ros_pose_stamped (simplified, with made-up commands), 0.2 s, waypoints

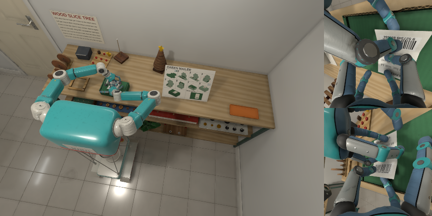R 446 7 895, 60 55 -59, -56 -23 -79, 17, tips 0 -14 123, 96 0 109, 0 16 122, -95 0 109. L 512 -21 891, 4 -41 -91, -67 67 -33, 46, tips 0 28 122, 32 0 123, 0 -31 123, -29 0 123. Base. Camera -296 -497 2176, 44 3 -90, 16 -99 5
right_pose: {position: {x: 0.4456, y: 0.0071, z: 0.8951}, orientation: {x: -0.772, y: 0.444, z: -0.138, w: 0.434}}
right_gripper: {position: 0.0168}
right_thumb: {thumb_x: 0.0000, thumb_y: -0.0141, thumb_z: 0.1226}
right_index: {index_x: 0.0956, index_y: 0.0000, index_z: 0.1087}
right_middle: {middle_x: 0.0000, middle_y: 0.0161, middle_z: 0.1223}
right_ring: {ring_x: -0.0953, ring_y: 0.0000, ring_z: 0.1093}
left_pose: {position: {x: 0.5122, y: -0.0211, z: 0.8912}, orientation: {x: 0.352, y: -0.912, z: 0.203, w: 0.058}}
left_gripper: {position: 0.0461}
left_thumb: {thumb_x: 0.0000, thumb_y: 0.0281, thumb_z: 0.1219}
left_index: {index_x: 0.0316, index_y: 0.0000, index_z: 0.1229}
left_middle: {middle_x: 0.0000, middle_y: -0.0314, middle_z: 0.1229}
left_ring: {ring_x: -0.0294, ring_y: 0.0000, ring_z: 0.1231}
base: {forward: 0.0000, left: 0.0000, turn_left: 0.000}

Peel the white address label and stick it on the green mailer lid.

right_pose: {position: {x: 0.4385, y: 0.0075, z: 0.8948}, orientation: {x: -0.773, y: 0.443, z: -0.133, w: 0.435}}
right_gripper: {position: 0.0161}
right_thumb: {thumb_x: 0.0000, thumb_y: -0.0142, thumb_z: 0.1226}
right_index: {index_x: 0.0960, index_y: 0.0000, index_z: 0.1084}
right_middle: {middle_x: 0.0000, middle_y: 0.0153, middle_z: 0.1214}
right_ring: {ring_x: -0.0959, ring_y: 0.0000, ring_z: 0.1085}
left_pose: {position: {x: 0.5112, y: -0.0205, z: 0.8746}, orientation: {x: 0.352, y: -0.911, z: 0.205, w: 0.059}}
left_gripper: {position: 0.0681}
left_thumb: {thumb_x: 0.0000, thumb_y: 0.0495, thumb_z: 0.1259}
left_index: {index_x: 0.0319, index_y: 0.0000, index_z: 0.1230}
left_middle: {middle_x: 0.0000, middle_y: -0.0318, middle_z: 0.1230}
left_ring: {ring_x: -0.0403, ring_y: 0.0000, ring_z: 0.1251}
